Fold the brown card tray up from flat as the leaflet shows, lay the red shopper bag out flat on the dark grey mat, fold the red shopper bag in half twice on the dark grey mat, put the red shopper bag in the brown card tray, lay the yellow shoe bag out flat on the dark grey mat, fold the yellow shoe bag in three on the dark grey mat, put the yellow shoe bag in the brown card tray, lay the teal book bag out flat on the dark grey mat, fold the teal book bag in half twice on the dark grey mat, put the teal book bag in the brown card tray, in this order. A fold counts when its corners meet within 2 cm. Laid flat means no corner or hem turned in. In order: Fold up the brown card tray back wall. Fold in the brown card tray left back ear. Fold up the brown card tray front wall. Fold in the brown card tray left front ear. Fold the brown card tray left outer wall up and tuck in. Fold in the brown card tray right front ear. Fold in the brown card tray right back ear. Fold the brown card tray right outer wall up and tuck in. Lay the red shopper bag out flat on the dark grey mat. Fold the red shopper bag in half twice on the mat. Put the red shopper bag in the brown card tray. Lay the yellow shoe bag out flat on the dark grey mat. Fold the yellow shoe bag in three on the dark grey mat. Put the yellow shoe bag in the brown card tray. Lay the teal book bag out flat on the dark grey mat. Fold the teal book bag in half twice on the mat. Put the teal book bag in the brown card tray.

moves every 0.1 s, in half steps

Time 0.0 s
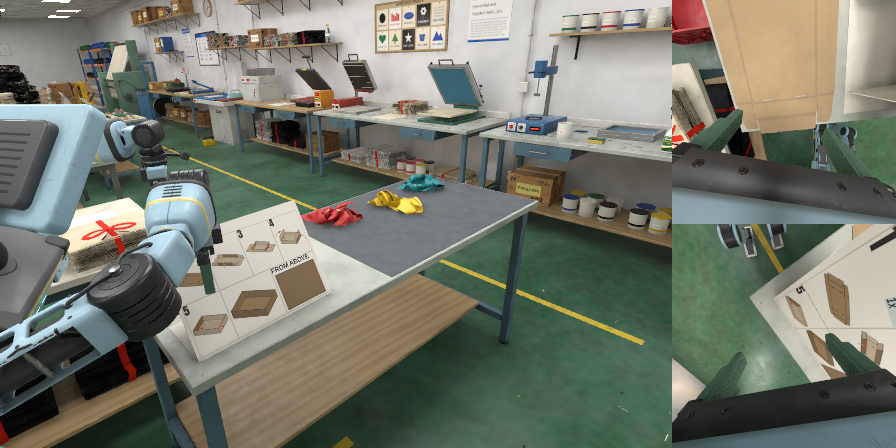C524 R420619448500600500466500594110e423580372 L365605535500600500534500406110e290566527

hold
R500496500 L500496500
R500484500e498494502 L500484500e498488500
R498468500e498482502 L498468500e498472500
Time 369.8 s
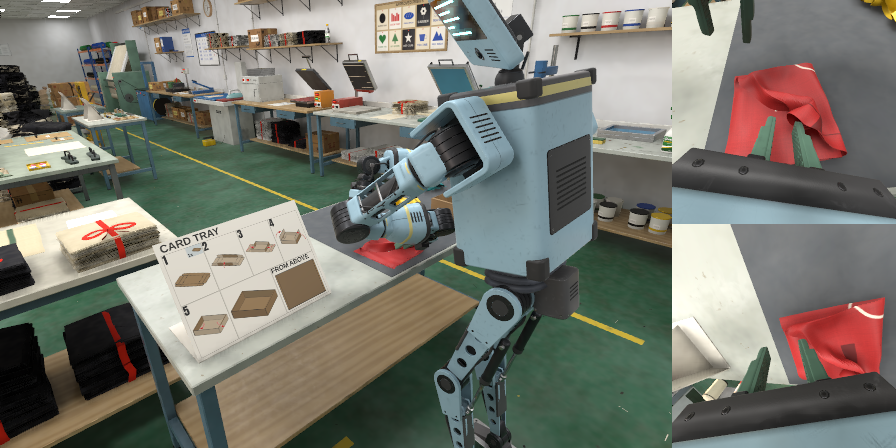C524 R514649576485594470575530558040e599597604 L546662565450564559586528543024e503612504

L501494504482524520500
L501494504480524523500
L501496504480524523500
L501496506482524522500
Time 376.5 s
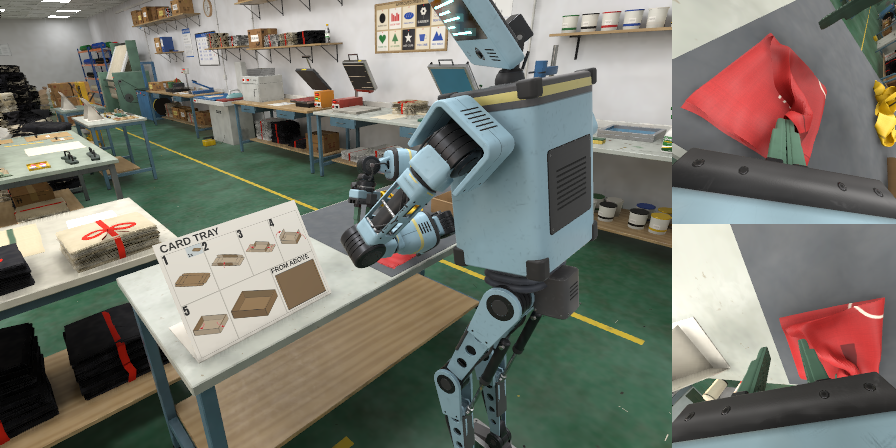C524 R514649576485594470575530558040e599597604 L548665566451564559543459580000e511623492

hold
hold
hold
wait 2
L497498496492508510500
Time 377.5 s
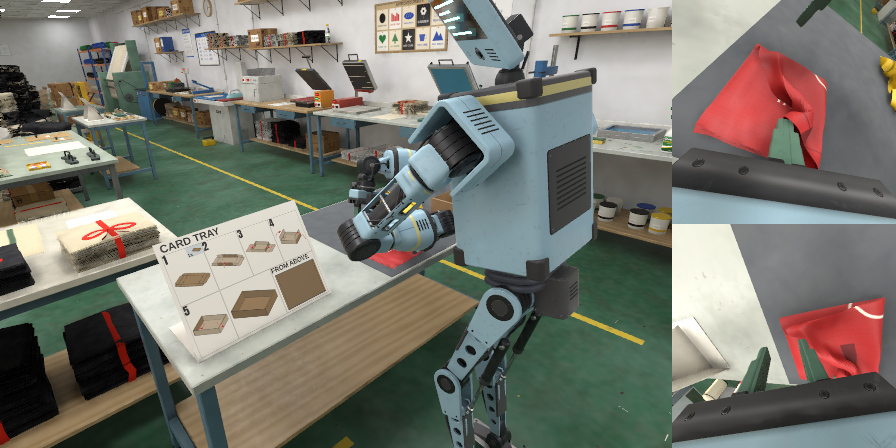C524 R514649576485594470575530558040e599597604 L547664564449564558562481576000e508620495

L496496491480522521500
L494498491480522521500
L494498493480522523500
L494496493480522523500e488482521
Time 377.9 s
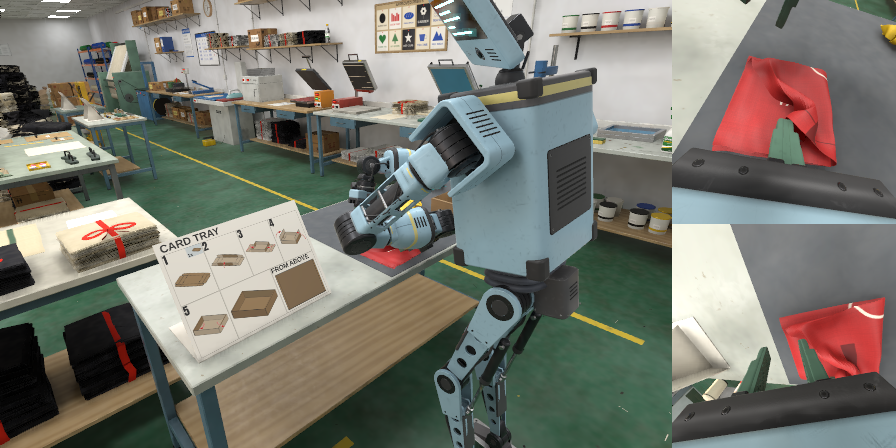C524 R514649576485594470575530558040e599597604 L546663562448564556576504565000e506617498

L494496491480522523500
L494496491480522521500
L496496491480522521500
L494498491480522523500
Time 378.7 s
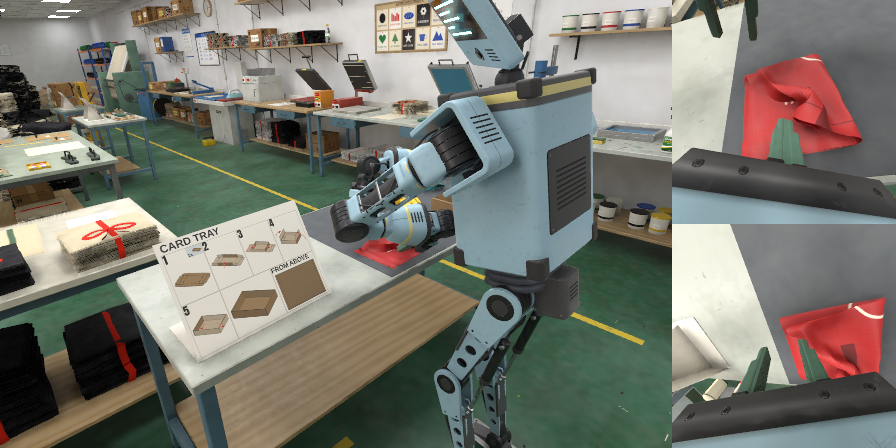C524 R514649576485594470575530558040e599597604 L544662560446564556584536540000e503611505

hold
L500500498498502500510
L505498495493512508508
L512494491487522515508
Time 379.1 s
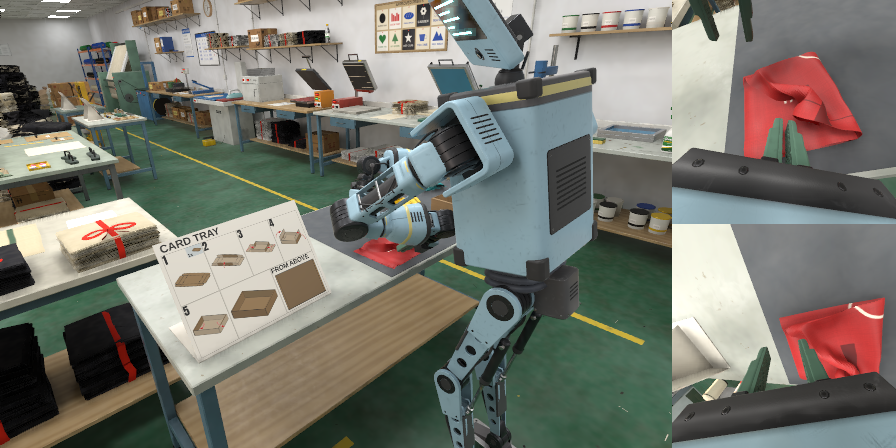C524 R514649576485594470575530558040e599597604 L545662559447564557585540534007e502610505

L514494489483526518500
L514496489483528518503e499482525
L515496495483528518500
L516496499482526520500
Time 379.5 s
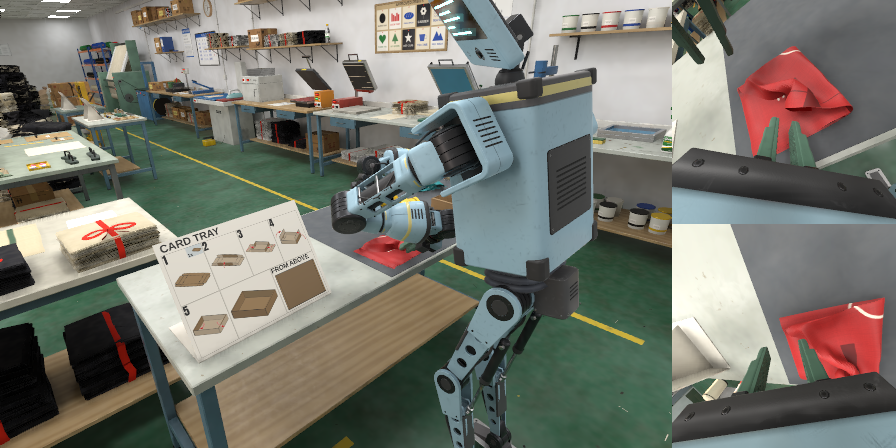C524 R514649576485594470575530558040e599597604 L548661557450564559583555510016e502607510

L515500501482524520500
L513500503482524522500
L513502505482524522500
L516502507482524520500e516488538
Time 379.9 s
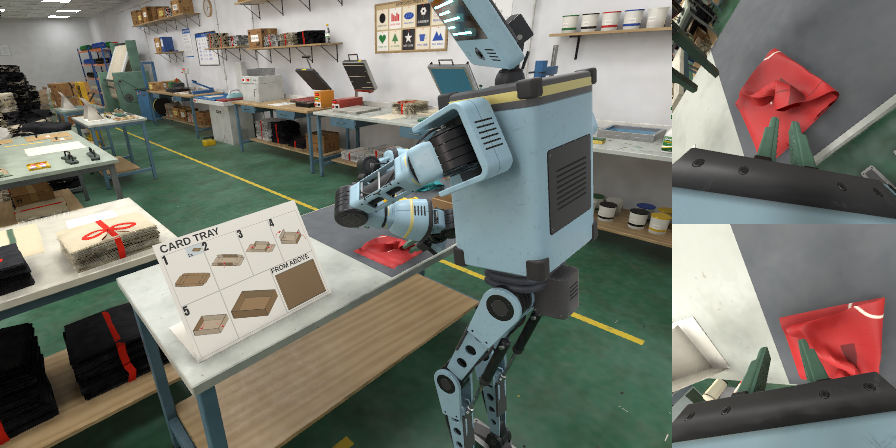C524 R514649576485594470575530558040e599597604 L552661558451564559572568487016e505605517

L516502507482524520500e516486539
L514502507482522522500e518486535
L514500507482522522500e519488533
L516502507482524522500e519486533
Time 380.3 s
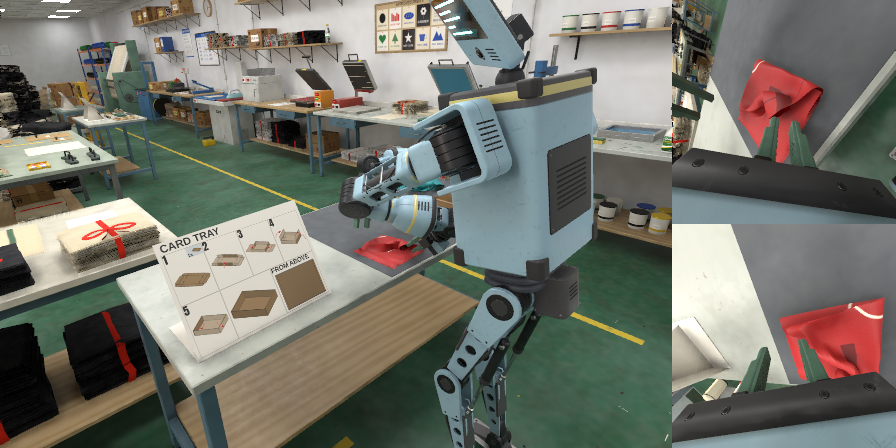C524 R514649576485594470575530558040e599597604 L555661560450564559555575465016e509602525

L515504505482524520500e519488533
L512500508484522520500
L507502505490514512500
L502500502
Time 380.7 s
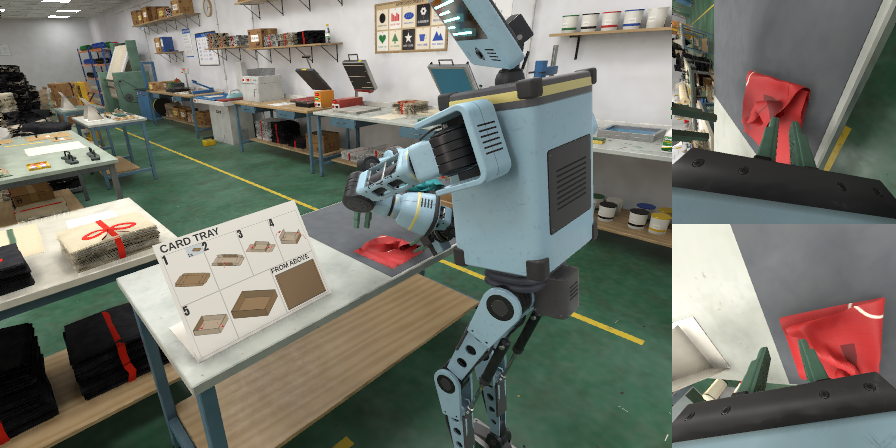C524 R514649576485594470575530558040e599597604 L557661561450564559541577451016e512600531

hold
hold
L498508502510500508497
L499516504520500516500e525538491
L501516506520500516500e513572444
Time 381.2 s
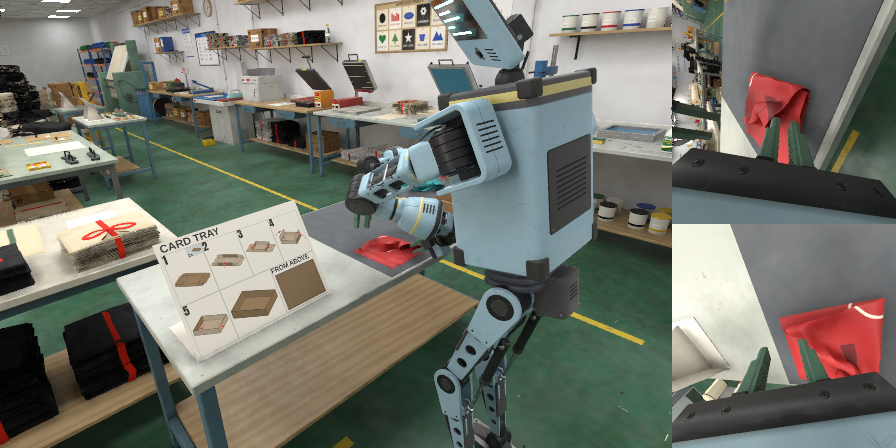C524 R514649576485594470575530558040e599597604 L557663561447556564536583457013e515604530

L499512506517500515500e500588404
L491508504512500510500e496562421
L489502506505500505497e494524460
L492500512e494508481
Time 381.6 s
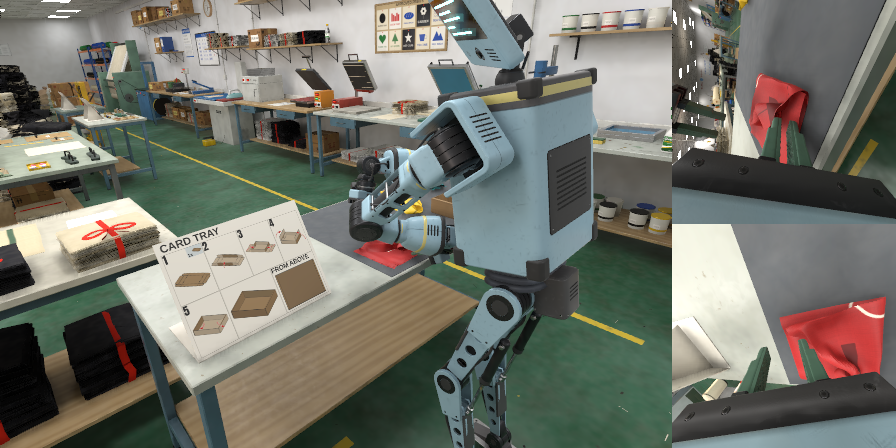C524 R514649576485594470575530558040e599597604 L556665562443547568530588465009e515616515

L494502511500500500503e495504485
L493504508e495506485
L491502506e495504487
L495500505e496502493
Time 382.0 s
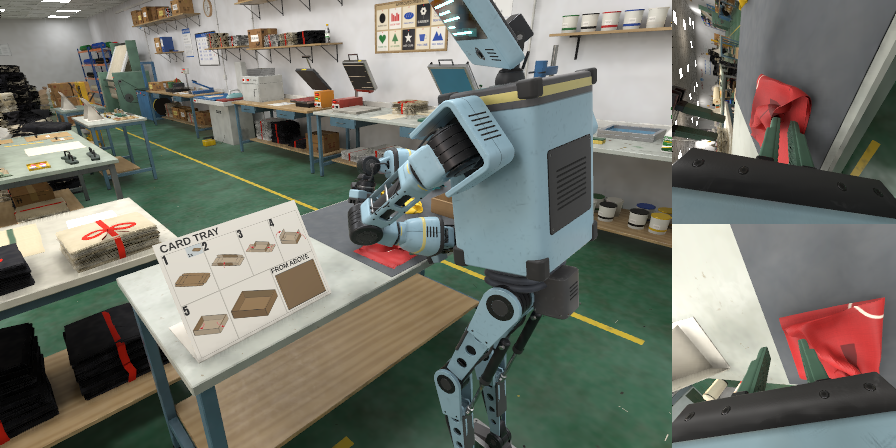C524 R514649576485594470575530558040e599597604 L554665565443547567530589464012e514617512

hold
hold
hold
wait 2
L505500495498500498500
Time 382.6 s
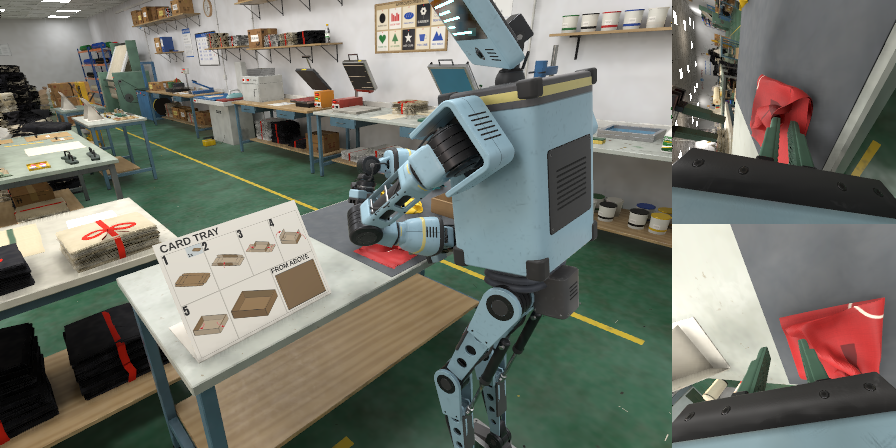C524 R514649576485594470575530558040e599597604 L554665565443547567530588464012e514618512

L508500490495500495500e501510484
L510500488495500495500e499514478
L510500488495500495500e502512479
L512498487495500495500e502510481
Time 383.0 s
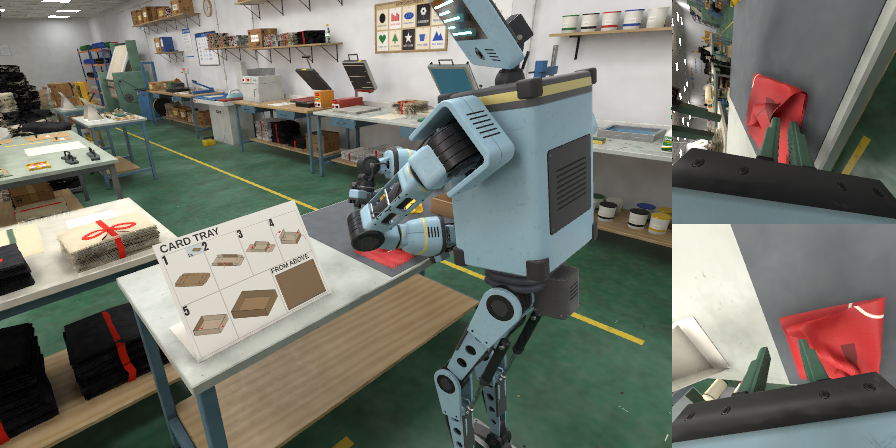C524 R514649576485594470575530558040e599597604 L556665562445552565534585461013e514620508

L510498488495500495500e502510481
Le501508487
L502500498
hold
hold
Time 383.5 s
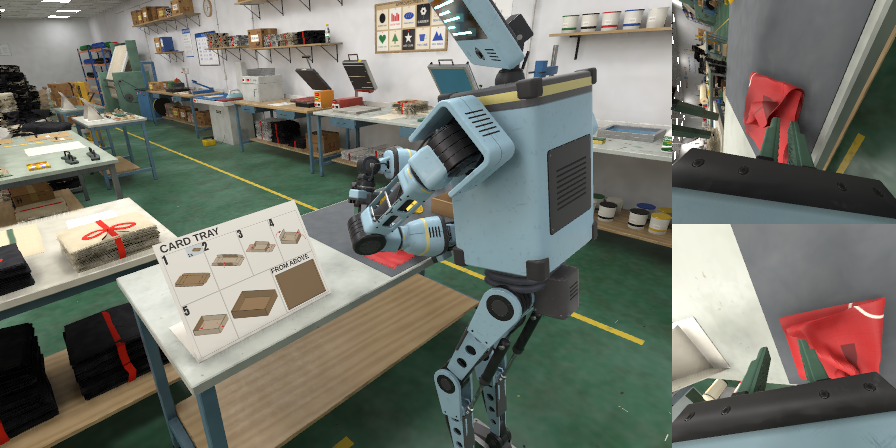C524 R514649576485594470575530558040e599597604 L557665561446554564535584459013e514621505

L500496492495496487500
L499492484491490475500
L495486487494492481500
L490482492496498493500
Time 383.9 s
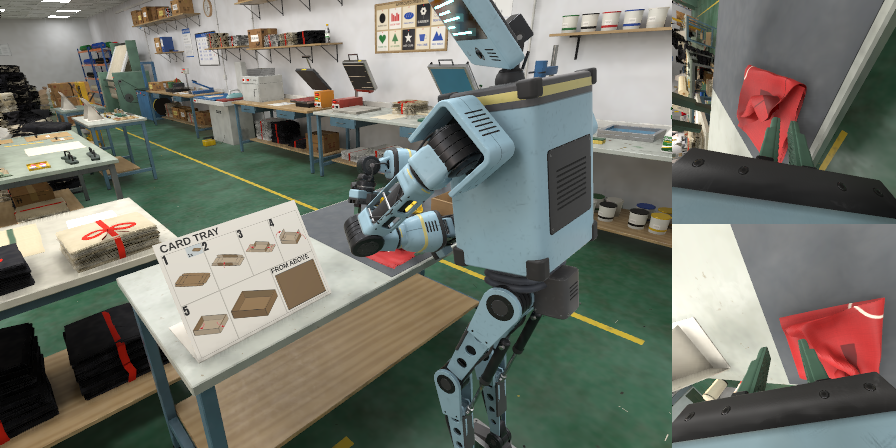C524 R514649576485594470575530558040e599597604 L557663558450563559547577457013e512621502

L485480497500500498500
L484480499502500500504
L483488506505500503500
L484496511506500507506
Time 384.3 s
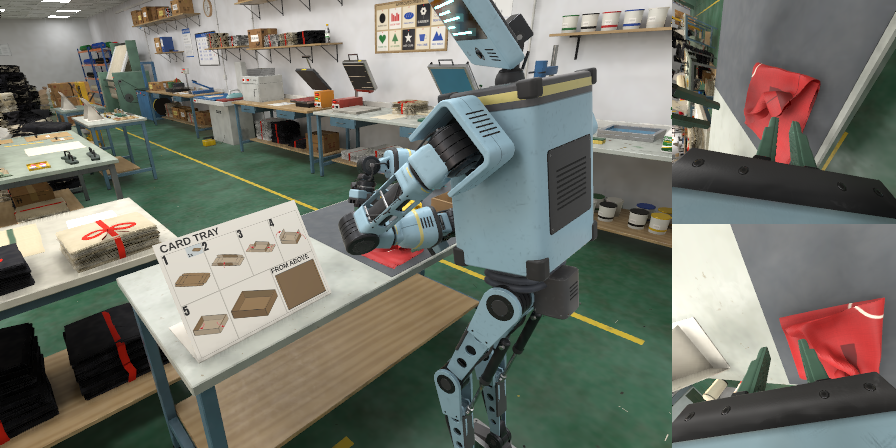C524 R514649576485594470575530558040e599597604 L553660558450562560547578458017e508618501

L485498515508500507500
L485498517508500507500e496492509
L486500513e496492509
L490502512502500502500
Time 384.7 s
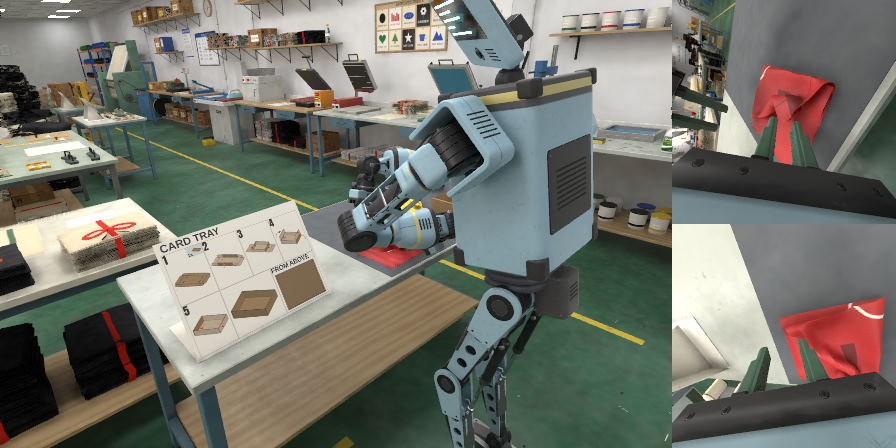C524 R514649576485594470575530558040e599597604 L550659562447557563543582462019e507617502

L490502510
L492502510
L492504510
L493506508
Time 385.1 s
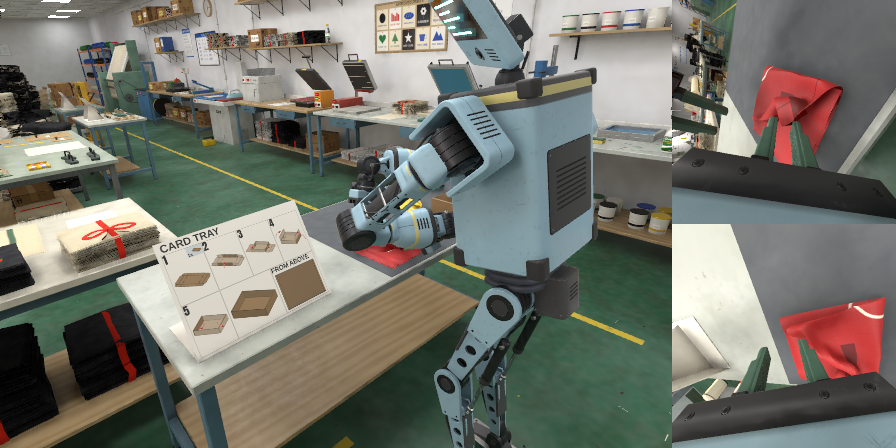C524 R514649576485594470575530558040e599597604 L548660564447557563543582462019e507616502

L497504505
hold
L500500500
hold
L500500498498500500505
L507494492493502497500
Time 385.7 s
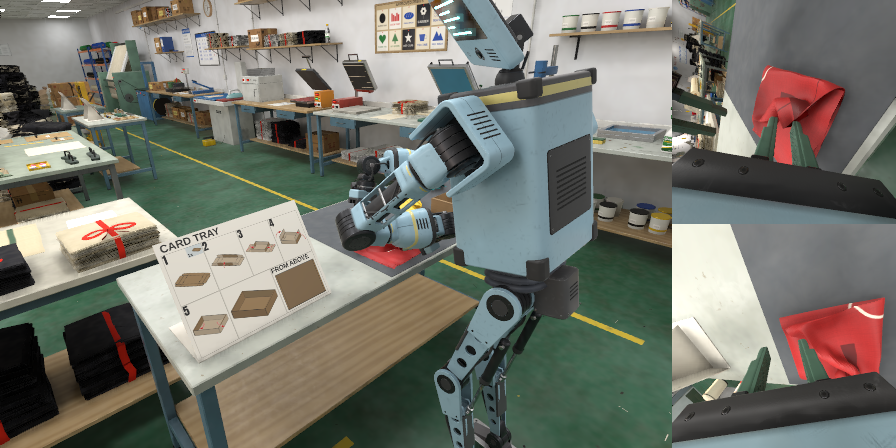C524 R514649576485594470575530558040e599597604 L548661564447557563543582462020e506616502

L514490487487504497510
L515490485487504497500
L515494485491504498506
L511502485
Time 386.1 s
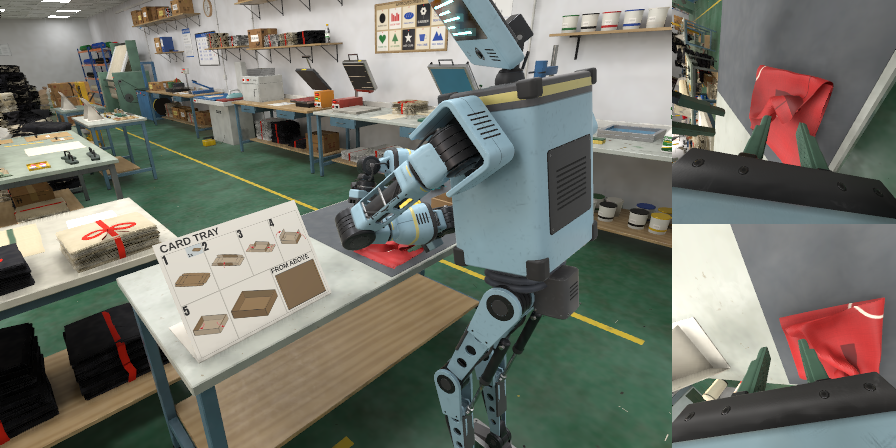C524 R514649576485594470575530558040e599597604 L551659561450564559544577454036e506616502

L510508488
L505514495
L500518500
hold
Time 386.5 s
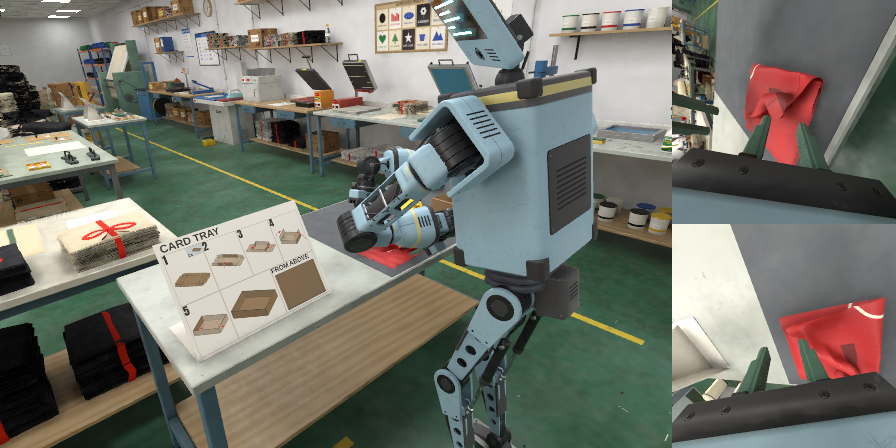C524 R514649576485594470575530558040e599597604 L552662560451564559544577454036e507617501

L500504500
hold
hold
L508500509500500502500e508500517
L518498519501502504497
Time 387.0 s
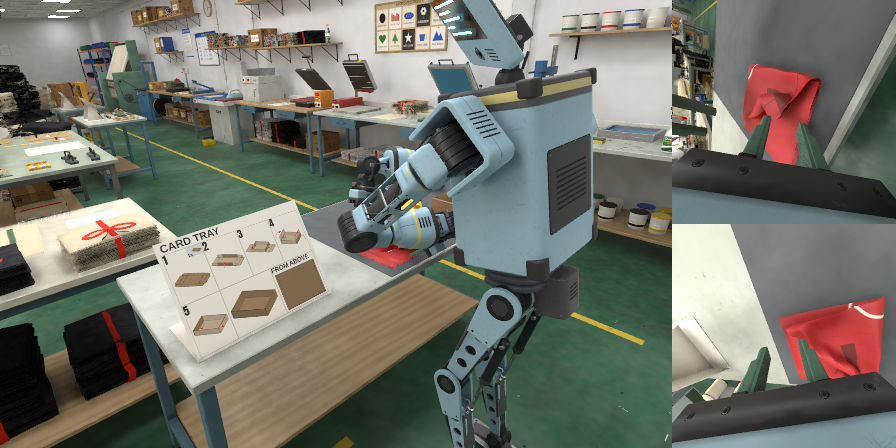C524 R514649576485594470575530558040e599597604 L553662561450563559543577454036e508618503

L521498522501502504500
L521498522501502504500
L514498520501502504500
L506500517
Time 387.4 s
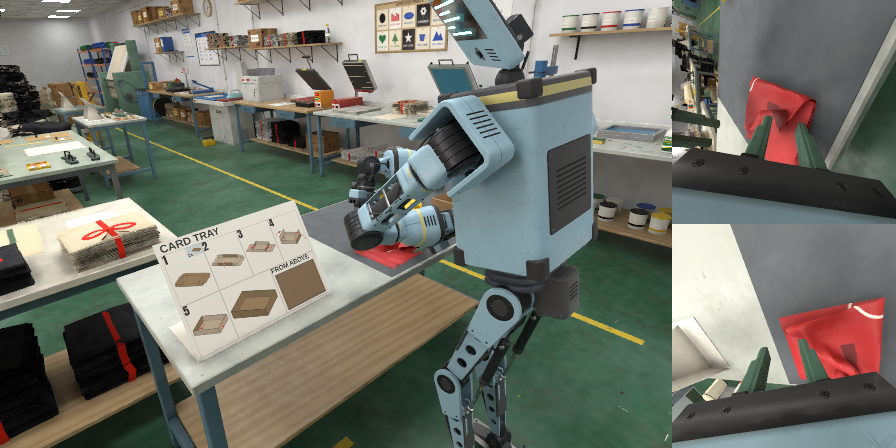C524 R514649576485594470575530558040e599597604 L557662565449561560540579454033e512619508

L499500515
L493500514
L490500512
L490500512
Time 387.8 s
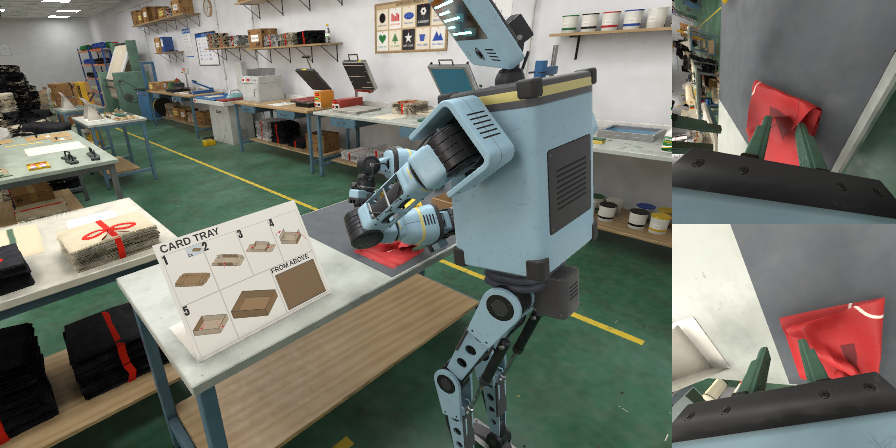C524 R514649576485594470575530558040e599597604 L556662568449561561540579454033e512618509

L492500512
L492500512
hold
hold
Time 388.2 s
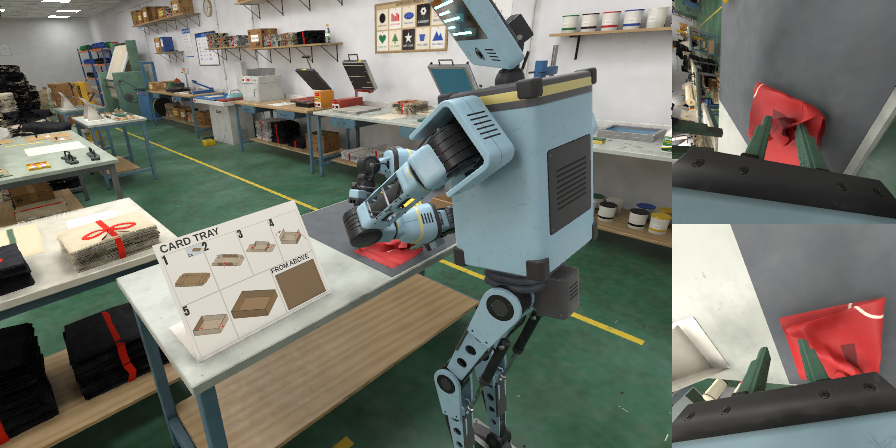C524 R514649576485594470575530558040e599597604 L554662571449561560540579454033e512618509

hold
L500492498
L499486496
L497484496
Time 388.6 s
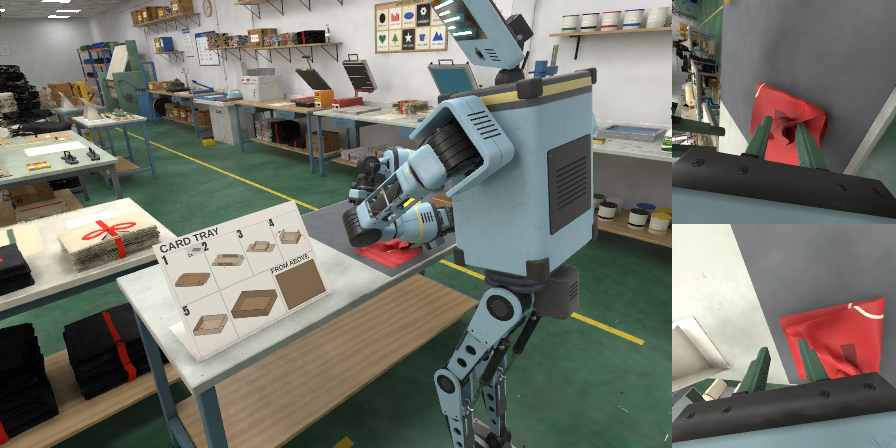C524 R514649576485594470575530558040e599597604 L554660570449561561540579454033e511617509

L495484497e493490506
L493486497
L491490498
L485496497
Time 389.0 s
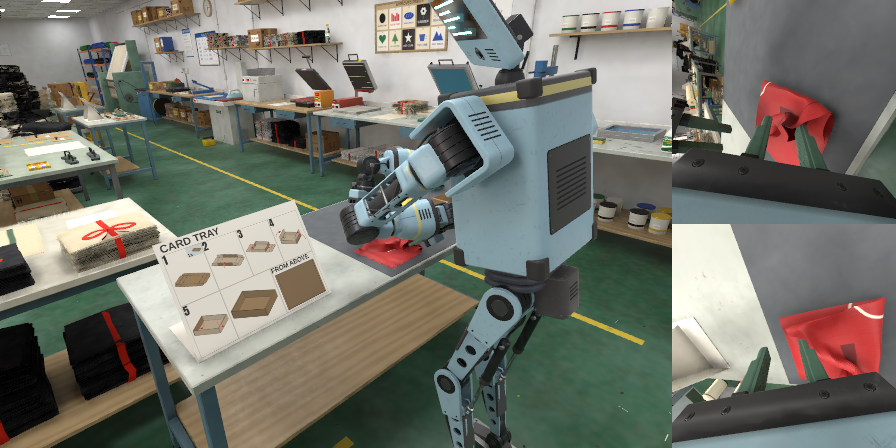C524 R514649576485594470575530558040e599597604 L553657569449561561540579454033e509615509

L483498497
L483500495
L485500495
hold
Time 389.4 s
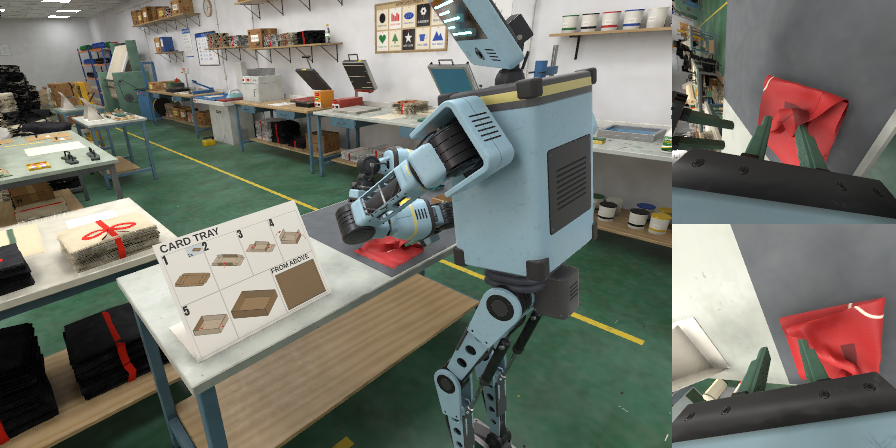C524 R514649576485594470575530558040e599597604 L550657569449561561540579454033e506614507

L498500500
hold
hold
hold
L496502499505494495500
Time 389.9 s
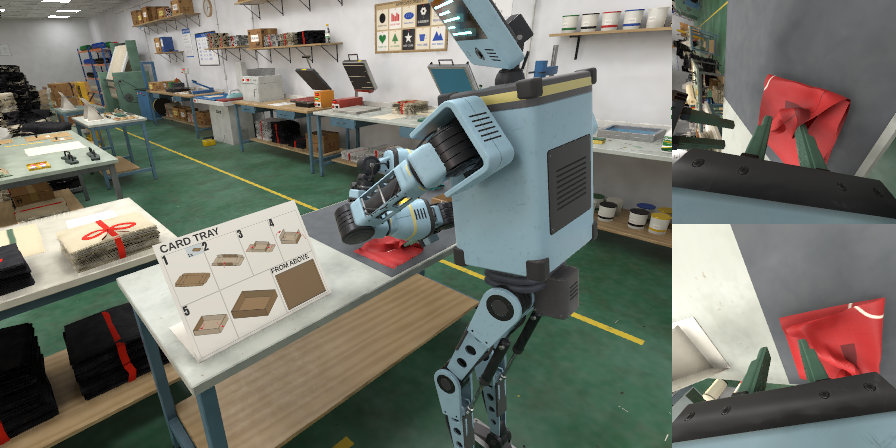C524 R514649576485594470575530558040e599597604 L549657569449561561541579454033e506614506

L489502498510488490500
L487502497512486487500
L487502497511486485500
L489502498511486485500
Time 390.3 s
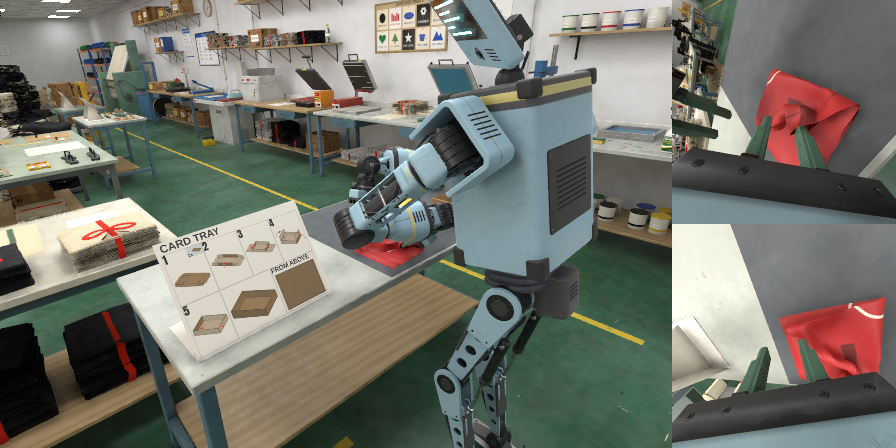C524 R514649576485594470575530558040e599597604 L546657568449561560553578466033e505615502

L489502498510488488492
L495504497507492492500
L504506497502498498491
L505508497500500500500
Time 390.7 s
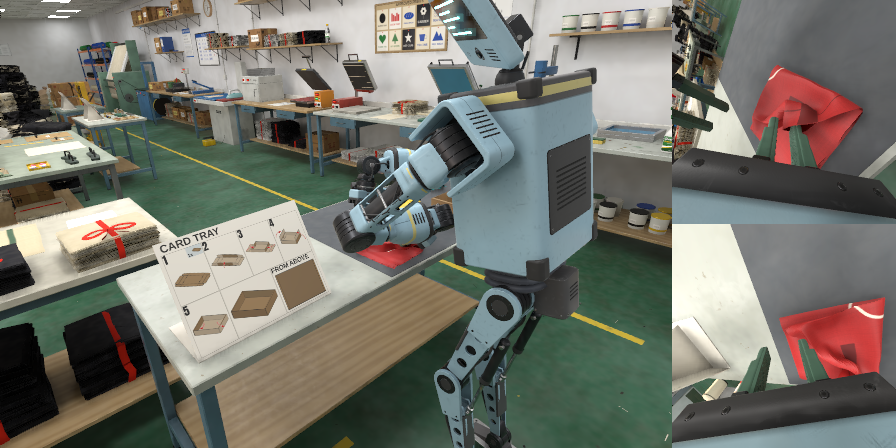C524 R514649576485594470575530558040e599597604 L546658568449561560558576471017e505616499

L506506499500500500492
L506506499
L505506497500500500495
L505508497e501500506
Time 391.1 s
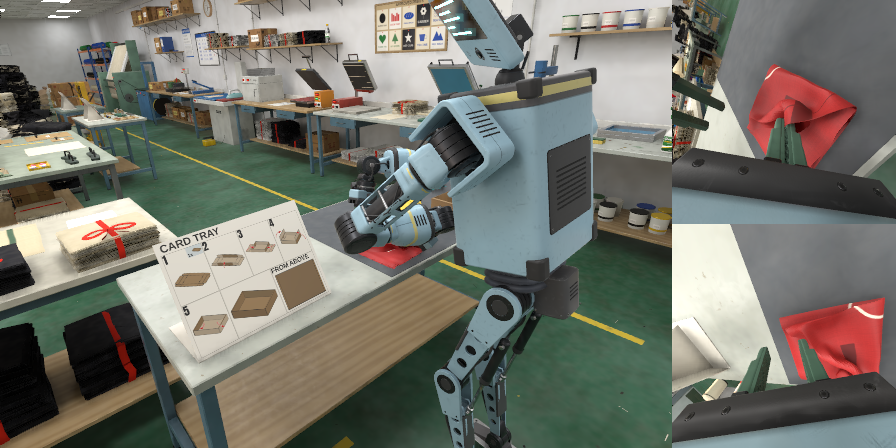C524 R514649576485594470575530558040e599597604 L547660567449561560558576472002e506617499

L504506499
L502502500
hold
hold
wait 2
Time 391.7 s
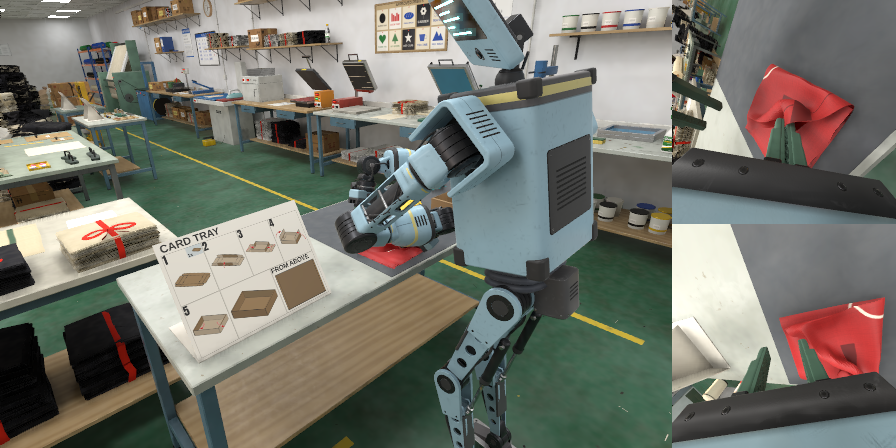C524 R514649576485594470575530558040e599597604 L547660567449561560558576472002e507617500

L500496490492510510500
L500490480485518517500
L499488476482522522500
L499490478482522522500
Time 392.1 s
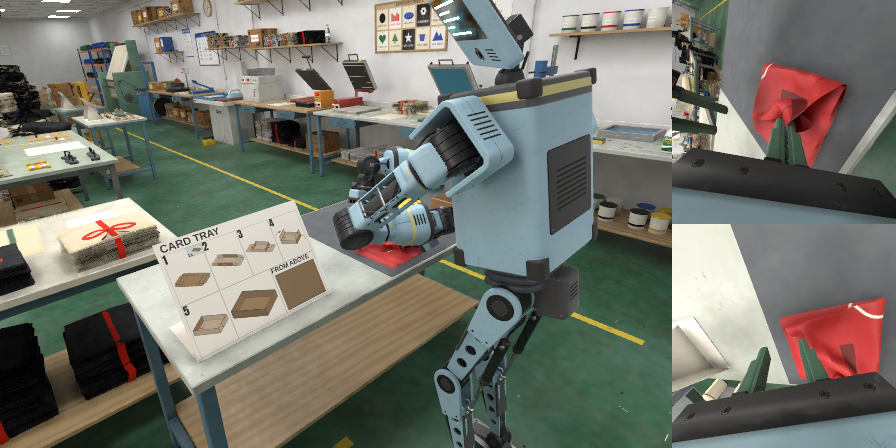C524 R514649576485594470575530558040e599597604 L547658563449561561543579456002e505615501

L497492478482522522500
L497496478482522522500
L496500480482522522500e488480513
L494502481480522523500
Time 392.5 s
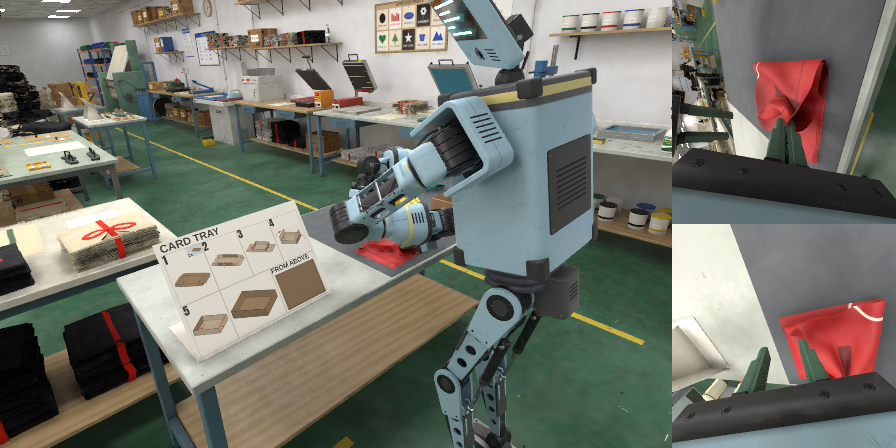C524 R514649576485594470575530558040e599597604 L546658558449561561521577440002e502611503

L494502483480522523500
L494504483482522520500e492490500
L496502491488514513500e495496495
L497500496
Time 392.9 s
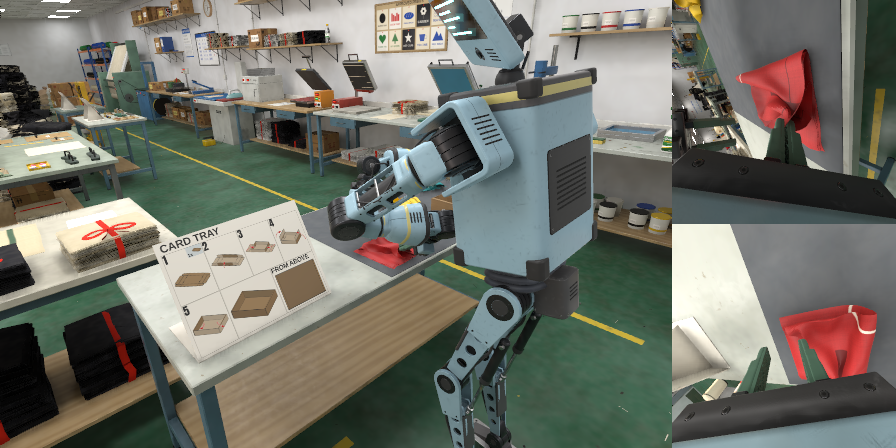C524 R514649576485594470575530558040e599597604 L545658555449561561503572430002e501609503

hold
hold
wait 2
Le499492515
Le498476539
